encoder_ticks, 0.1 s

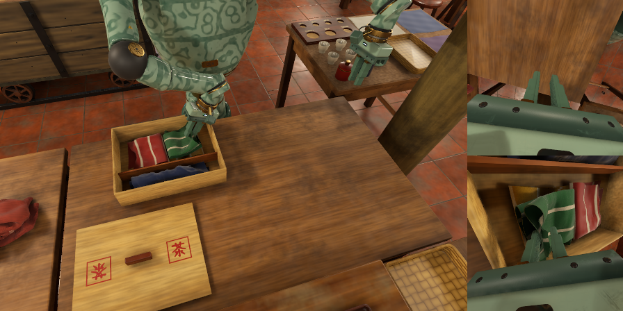R joints 79 5 -127 102 103 -105 133, 305 -117 60, 8 -50 -86, 12 -86 50, 20. L joints 50 74 -40 108 121 -109 -26, 426 395 292, 14 -15 -98, -99 -1 -14, 20. Torso joints 421. Base. Camera 983 -174 813, -57 19 -80, 28 96 3
2948,2103,600,3204,3215,849,3557,20,2619,2890,1594,3281,3420,809,1748,20,421,0,0,2048

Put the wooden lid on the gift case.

2950,2096,601,3201,3222,848,3560,20,2619,2890,1594,3281,3420,810,1747,20,421,0,0,2048
